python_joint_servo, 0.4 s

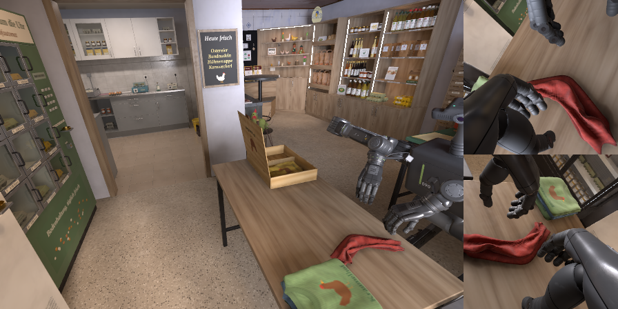R joints 125 40 -93 125 84 -67 56, 423 -45 964, 0 0 -100, 81 58 0, 62, tips 15 8 124, 21 85 125, 4 85 125, -12 86 121, -28 88 109. L joints 99 49 -72 128 75 -77 44, 439 101 926, 0 0 -100, -81 59 0, 32, tips 15 -24 124, 21 -70 125, 4 -71 125, -13 -71 122, -28 -73 109. Torso joints 171. Base. Camera 1169 528 1543, -23 -88 -42, -96 28 -6
right.servo_j([2.189, 0.696, -1.615, 2.190, 1.460, -1.173, 0.975])
right.gripper.move(0.062)
right.move_thumb(0.015, 0.008, 0.124)
right.move_index(0.021, 0.085, 0.125)
right.move_middle(0.004, 0.085, 0.125)
right.move_ring(-0.012, 0.086, 0.121)
right.move_little(-0.028, 0.088, 0.109)
left.servo_j([1.735, 0.857, -1.248, 2.232, 1.309, -1.349, 0.761])
left.gripper.move(0.032)
left.move_thumb(0.015, -0.024, 0.124)
left.move_index(0.021, -0.070, 0.125)
left.move_middle(0.004, -0.071, 0.125)
left.move_ring(-0.013, -0.071, 0.122)
left.move_little(-0.028, -0.073, 0.109)
torso.move(0.171)
base.move(0.000, 0.000, 0.000)

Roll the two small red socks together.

right.servo_j([2.191, 0.696, -1.614, 2.190, 1.462, -1.174, 0.974])
right.move_thumb(0.015, 0.007, 0.124)
right.move_index(0.021, 0.084, 0.126)
right.move_ring(-0.012, 0.086, 0.122)
left.servo_j([1.676, 0.815, -1.347, 2.375, 1.104, -1.382, 1.028])
left.gripper.move(0.027)
left.move_thumb(0.015, -0.024, 0.125)
left.move_middle(0.004, -0.070, 0.125)
left.move_little(-0.028, -0.072, 0.109)
